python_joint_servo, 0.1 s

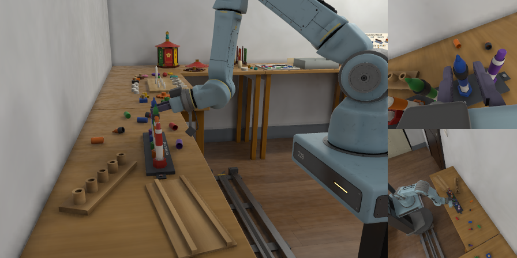R joints 46 48 13 130 1 -78 13, 549 -260 115, 93 -21 -30, -22 -98 1, 31. Torso joints 494. Base. Camera 589 703 361, -15 -94 -30, -99 16 0
arm.servo_j([0.808, 0.839, 0.235, 2.264, 0.009, -1.359, 0.227])
arm.gripper.move(0.031)
torso.move(0.494)
base.move(0.000, 0.000, 0.000)

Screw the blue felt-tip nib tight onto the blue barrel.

arm.servo_j([0.799, 0.764, 0.183, 2.218, -0.280, -1.053, 0.255])
